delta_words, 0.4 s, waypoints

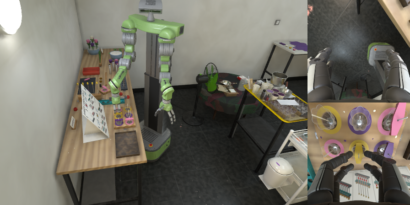R -272 1033 1303, 0 100 0, 24 0 -97, 26, tips 18 -21 147, 18 21 147, -18 21 147, -18 -21 147. L 121 979 1162, 0 100 0, -81 0 59, 126, tips 18 74 147, 18 -74 147, -18 -74 147, -18 74 147. Base. Camera 1122, 2 58 81, 100 -4 0

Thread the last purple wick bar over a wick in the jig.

R left 89 up 108 away 24 cw 3 close 1t500499500i500500500m500500500r500500500 L right 0 tipaway 0 B500500500
